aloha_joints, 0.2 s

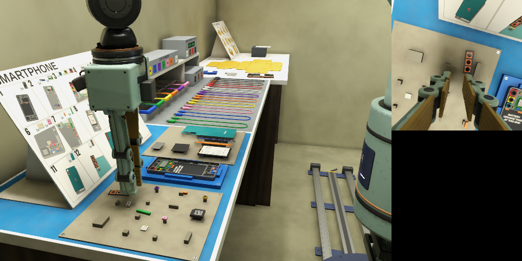R joints -34 42 105 -1 34 27, 659 424 851, -1 -2 -100, 14 -99 2, 24. Torso joints 78. Camera 363 976 1181, 26 -90 -35, -96 -27 -1
[-0.598, 0.733, 1.828, -0.018, 0.596, 0.475, 0.14, 0.078]

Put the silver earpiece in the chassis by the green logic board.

[-0.611, 0.757, 1.814, 0.007, 0.573, 0.442, 0.14, 0.078]
